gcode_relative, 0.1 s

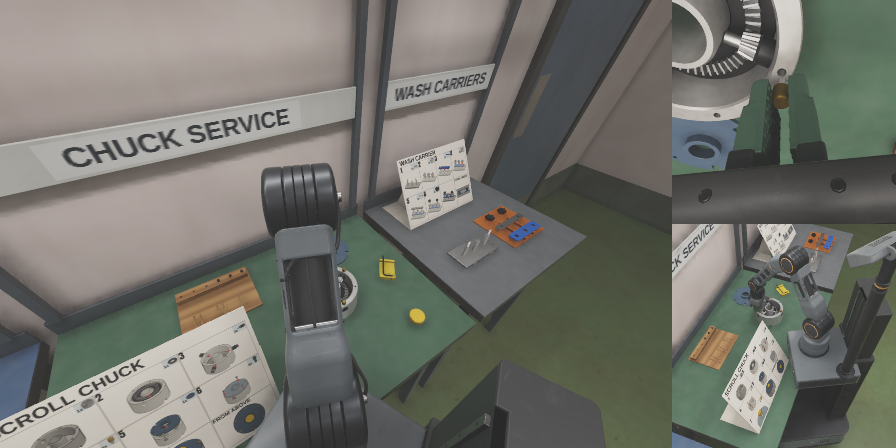R 316 -297 107, 0 0 -100, 46 89 0, 11. Base. Head -59 41. Camera -17 94 765, 39 -65 -65, -86 -51 0

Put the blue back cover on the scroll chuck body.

G91 G1 X0.2 Y-0.7 Z-3.0 A0.0 B0.0 C0.0 S0.4
